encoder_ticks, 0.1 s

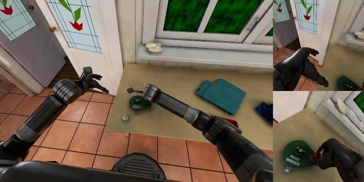R joints 46 15 -68 95 12 -86 70, 481 -9 90, 0 0 -100, 100 -6 0, 11, tips 16 30 124, 16 68 125, 7 44 73, -10 40 65, -21 39 58. L joints 8 46 -13 131 22 -72 90, 453 244 224, 39 -51 -77, -79 -61 0, 96, tips 15 12 123, 24 -105 124, 6 -106 125, -10 -40 66, -21 -39 60. Torso joints 334. Base. Head 7 51. Camera 74 11 679, 61 7 -79, 12 -99 0
2570,2221,1275,3127,2189,1071,2841,11,16,30,124,16,68,125,7,44,73,-10,40,65,-21,39,58,2142,2570,1901,3535,2302,1227,3070,96,15,12,123,24,-105,124,6,-106,125,-10,-40,66,-21,-39,60,334,0,0,2048,2127,2628

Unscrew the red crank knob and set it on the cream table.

2576,2245,1270,3139,2220,1120,2782,0,20,71,102,23,25,102,7,44,70,-10,40,62,-21,39,57,2142,2570,1901,3535,2302,1227,3070,96,15,12,123,23,-106,124,6,-106,125,-10,-40,66,-21,-39,60,334,0,0,2048,2126,2628
